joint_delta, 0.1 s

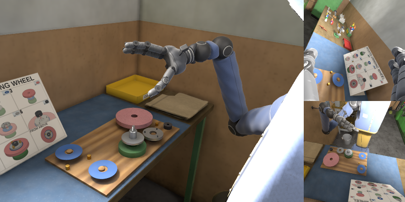R joints 37 39 3 140 -70 10 143, 578 -86 380, 29 95 -15, 76 -13 64, 152, tips 0 -92 177, 15 90 178, -15 90 178. Torso joints 640. Base. Camera 55 511 632, 56 -72 -42, -76 -64 7

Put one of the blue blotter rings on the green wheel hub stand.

R574511449488462467323500i500500500m500500500 B500500500
